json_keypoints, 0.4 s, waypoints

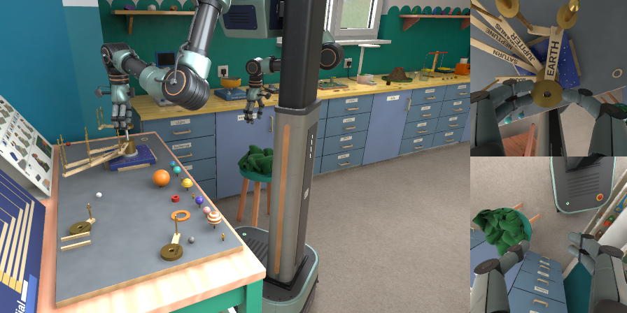R 175 -254 46, 0 -3 -100, 13 99 -3, 60, tips 0 -39 146, 12 38 146, -12 38 146. L 370 336 134, 0 0 -100, 50 -87 0, 38, tips 0 27 130, 12 -27 131, -12 -29 131. Base. Camera -461 1078 477, 45 -81 -39, -87 -49 1
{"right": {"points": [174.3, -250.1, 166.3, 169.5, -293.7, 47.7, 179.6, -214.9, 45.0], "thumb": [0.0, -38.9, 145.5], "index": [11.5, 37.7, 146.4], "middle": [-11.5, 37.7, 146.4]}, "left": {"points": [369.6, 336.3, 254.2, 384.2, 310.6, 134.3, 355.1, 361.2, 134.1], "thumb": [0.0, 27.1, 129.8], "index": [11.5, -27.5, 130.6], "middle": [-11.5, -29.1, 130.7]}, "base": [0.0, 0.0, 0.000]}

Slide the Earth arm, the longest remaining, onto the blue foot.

{"right": {"points": [174.6, -249.4, 166.3, 169.6, -293.6, 47.9, 179.7, -214.5, 44.8], "thumb": [0.0, -38.7, 145.6], "index": [11.5, 38.3, 146.5], "middle": [-11.5, 38.3, 146.5]}, "left": {"points": [369.3, 336.2, 216.2, 380.5, 316.9, 96.3, 358.8, 354.9, 96.1], "thumb": [0.0, 11.2, 121.8], "index": [11.5, -14.5, 124.7], "middle": [-11.5, -15.1, 125.8]}, "base": [-0.4, 0.2, 0.000]}
